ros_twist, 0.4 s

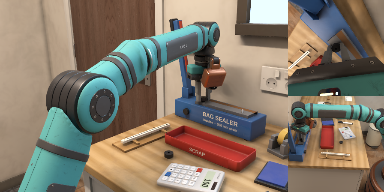R 829 419 98, 0 0 -100, 98 -18 0, 25. Base. Camera 246 -423 417, 37 88 -29, 92 -39 -4

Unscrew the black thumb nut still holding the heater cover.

twist: {linear: {x: 0.001, y: -0.001, z: 0.000}, angular: {x: 0.00, y: 0.01, z: 1.92}}
gripper: {position: 0.000}
cmd_vel: {linear: {x: 0.000, y: 0.000}, angular: {z: 0.000}}
